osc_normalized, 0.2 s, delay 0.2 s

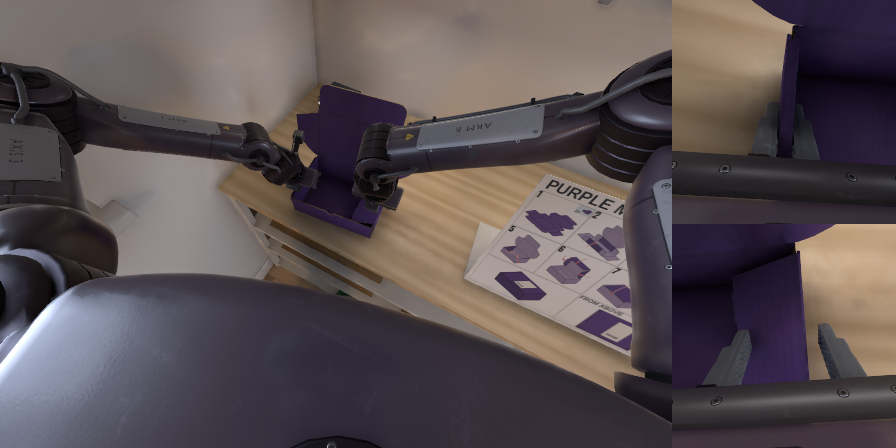R 501 5 71, 39 -6 -92, -15 -99 0, 62. L 551 220 38, 55 -8 -83, -14 -99 0, 9. Base. Camera 115 18 631, 45 12 -88, 26 -97 0

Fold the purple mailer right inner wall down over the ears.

[0.020, -0.037, -0.021, -0.007, -0.057, 0.001, 0.60, 0.000, 0.002, 0.000, 0.000, 0.000, 0.000, 0.87, 0.000, 0.000, 0.000]
